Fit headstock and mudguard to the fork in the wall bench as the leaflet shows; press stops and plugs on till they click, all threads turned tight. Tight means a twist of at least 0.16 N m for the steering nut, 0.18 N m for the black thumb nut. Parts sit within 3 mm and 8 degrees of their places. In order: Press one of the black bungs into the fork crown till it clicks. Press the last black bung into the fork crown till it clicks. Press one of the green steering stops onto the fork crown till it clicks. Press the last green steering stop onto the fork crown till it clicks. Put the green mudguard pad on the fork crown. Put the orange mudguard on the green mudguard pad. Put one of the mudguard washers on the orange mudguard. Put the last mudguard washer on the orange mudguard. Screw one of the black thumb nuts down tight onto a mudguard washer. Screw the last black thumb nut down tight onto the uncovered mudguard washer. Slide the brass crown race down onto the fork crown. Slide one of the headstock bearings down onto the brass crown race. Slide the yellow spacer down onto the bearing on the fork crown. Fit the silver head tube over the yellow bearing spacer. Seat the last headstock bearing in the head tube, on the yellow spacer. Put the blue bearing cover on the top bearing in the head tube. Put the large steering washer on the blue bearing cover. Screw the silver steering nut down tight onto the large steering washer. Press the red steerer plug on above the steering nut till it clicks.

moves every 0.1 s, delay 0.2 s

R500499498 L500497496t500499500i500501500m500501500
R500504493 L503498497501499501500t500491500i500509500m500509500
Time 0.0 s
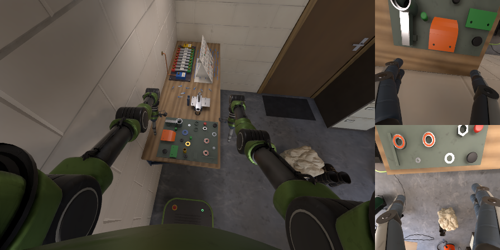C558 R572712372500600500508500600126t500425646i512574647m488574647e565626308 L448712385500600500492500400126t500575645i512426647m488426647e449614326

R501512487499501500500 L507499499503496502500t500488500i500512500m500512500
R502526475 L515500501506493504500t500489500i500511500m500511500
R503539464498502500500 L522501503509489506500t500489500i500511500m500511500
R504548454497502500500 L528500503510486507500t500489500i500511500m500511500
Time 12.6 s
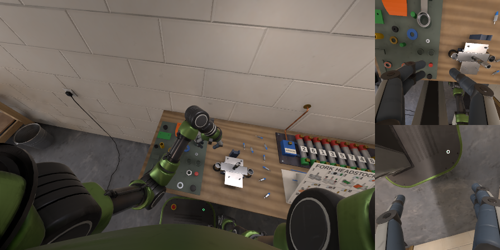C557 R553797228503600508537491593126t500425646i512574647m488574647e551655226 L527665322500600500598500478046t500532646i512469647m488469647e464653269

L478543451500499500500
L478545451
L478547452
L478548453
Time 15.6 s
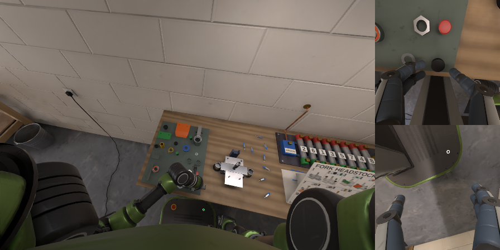C557 R554797229503600508537491593126t500425646i512574647m488574647e551655226 L510711284500600500598500480046t500532646i512469647m488469647e427653231

L500516499
L500511500
hold
hold
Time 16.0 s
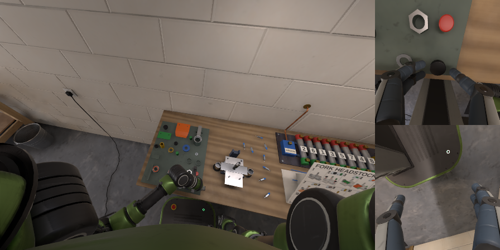C557 R554797229503600508537491593126t500425646i512574647m488574647e552655226 L510717283500600500598500480046t500532646i512469647m488469647e427653232

hold
hold
Lt500495500i500504500m500504500
Li500505500m500505500
Lt500495500
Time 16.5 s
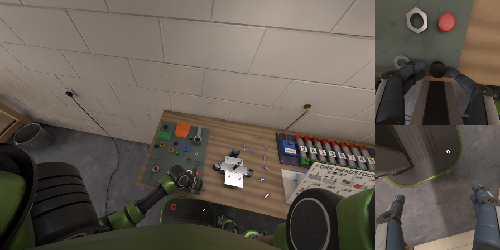C557 R554797229503600508537491593126t500425646i512574647m488574647e551655226 L510718283500600500598500480046t500532646i512469647m488469647e427653232

Lt500494500i500505500m500505500
Lt500494500i500505500m500505500
Lt500494500i500505500m500505500
Lt500494500i500505500m500505500
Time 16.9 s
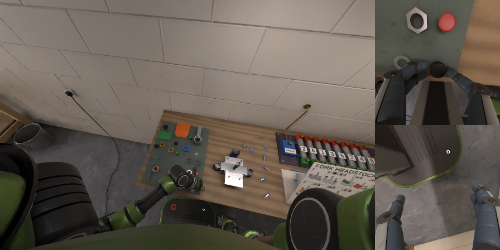C557 R554797229503600508537491593126t500425646i512574647m488574647e551655226 L510718283500600500598500480037t500527646i512473646m488473646e427653232

Lt500499500i500505500m500505500
Lt500493498i500505499m500505499
Lt500478490i500516494m500516494
Lt500465481i500525489m500526489
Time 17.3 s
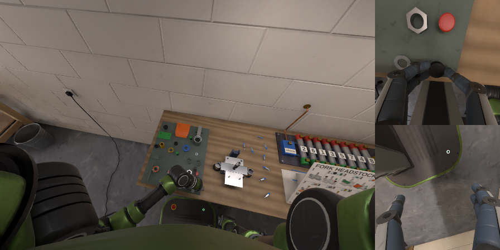C557 R554797229503600508537491593126t500425646i512574647m488574647e552655226 L510718283500600500598500480028t500523646i512478647m488478647e427653232

Lt500463477i500529486m500530486
L500499500t500464479i500530486
L500495500m500531486
L502490501t500466481
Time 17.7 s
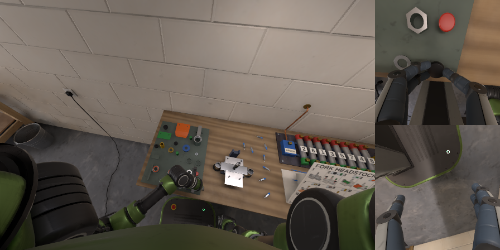C557 R554797229503600508537491593126t500425646i512574647m488574647e551655226 L510718283500600500598500480023t500518644i512479646m488478646e427653232

L510483507
L520479515
L531475525500500501500
L539474531
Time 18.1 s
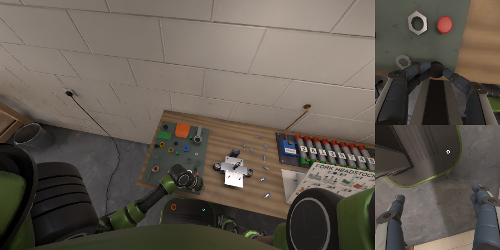C557 R554797229503600508537491593126t500425646i512574647m488574647e552655226 L511716283500600500598500480023t500518644i512479646m488478647e427653232

L544474535500500502500
L547475537500500502500
L548477538
L549479538501500502500
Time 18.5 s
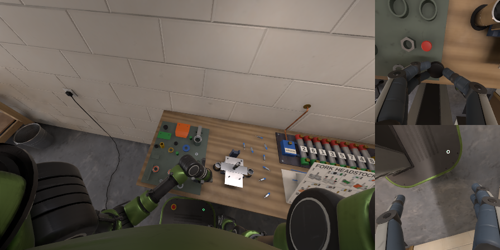C557 R554797229503600508537491593126t500425646i512574647m488574647e551655226 L523708293499600500598501480023t500518644i512479646m488478647e437656241

L549481539
L549485538
L543493534501500501500
L535502528
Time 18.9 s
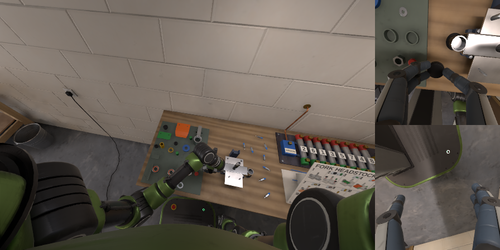C557 R553797228503600508537491593126t500425646i512574647m488574647e551655226 L536702303497600501598503480023t500518644i512479646m488478646e453657253

L523509518
L512512509500500500500
L504511503
hold
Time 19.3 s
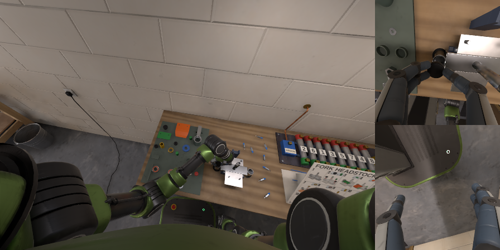C557 R553797228503600508537491593126t500425646i512574647m488574647e551655226 L547701313495600501598505480023t500518644i512479646m488478647e465654263

L499504499
Lt500467482i500531485m500532485
L499501499
hold
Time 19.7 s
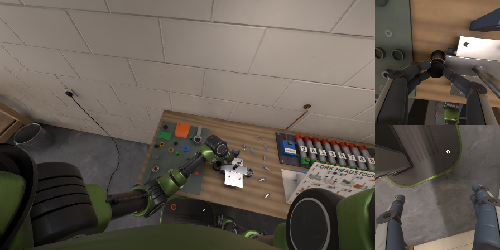C557 R553797228503600508537491593126t500425646i512574647m488574647e551655226 L549704314495600501598505480023t500518644i512479646m488478646e466654264

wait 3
L499499499
hold
hold
L499502499498500500500
L500505499497500500500
L500508500497500500500
L500510500
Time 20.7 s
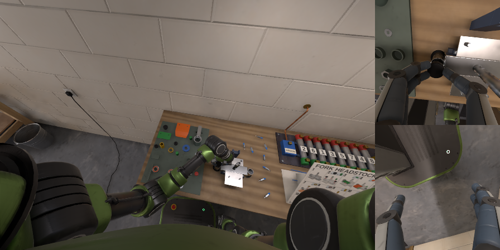C557 R553797228503600508537491593126t500425646i512574647m488574647e551655226 L549705314496600500598504480023t500518644i512479646m488479646e466654263

L500510500
L499511499
L499515498
L498521498
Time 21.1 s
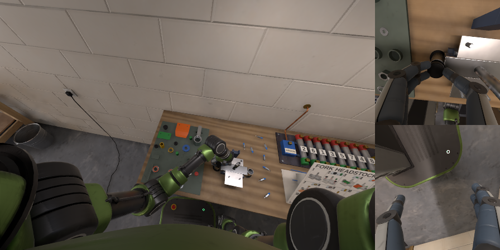C557 R553797228503600508537491593126t500425646i512574647m488574647e551655226 L549707314496600498598504480023t500518644i512479646m488479646e467654264

L498522499
L498520499t500465479i500529487m500529487
L498520499
L497518499
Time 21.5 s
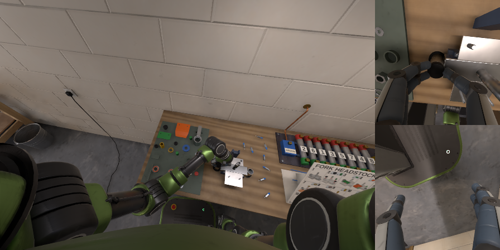C557 R553797229503600508537491593126t500425646i512574647m488574647e551656227 L549710314496600498598504480023t500519644i512479646m488479646e467654265

L497509499
L496501499
L496499499
hold
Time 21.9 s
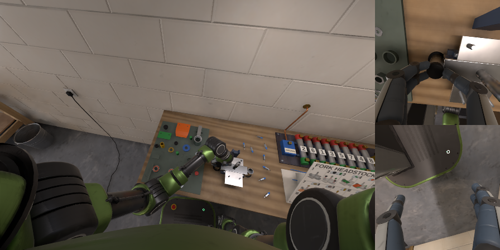C557 R554798229504600508537491593126t500425646i512574647m488574647e552656228 L550710315496600499598504480023t500518643i512478645m488478645e468653266

hold
L497500499
hold
hold
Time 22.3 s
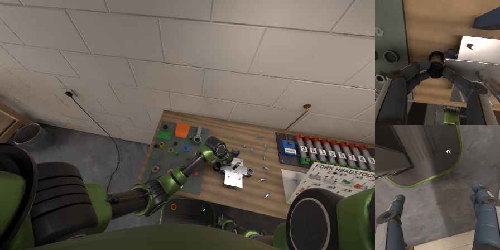C557 R553797228503600508537491593126t500425646i512574647m488574647e551655226 L549710314495600498598504480023t500518643i512478645m488478646e467653264

L497499499t500481492i500516495m500516495
Lt500500499i500501500m500501500
L497496499t500501500i500499500m500499500
L497493500t500502500i500497500m500497500
L492487504t500502500i500496500m500496500
